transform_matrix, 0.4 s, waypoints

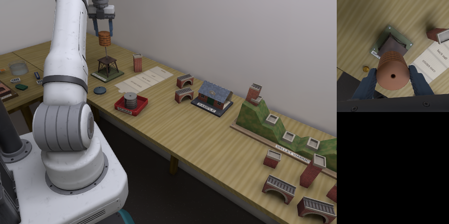R 382 599 1019, 1 -1 -100, 88 -47 1, 53. Base. Camera 24 -453 1430, 46 63 -63, 84 -55 6
matrix: 0.473 0.881 0.007 0.382 0.881 -0.473 -0.008 0.599 -0.004 0.010 -1.000 1.019; gripper: 0.053
base: 0.000 0.000 0.000

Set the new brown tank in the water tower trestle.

matrix: 0.472 0.881 0.003 0.382 0.881 -0.472 -0.002 0.599 0.000 0.004 -1.000 0.994; gripper: 0.045
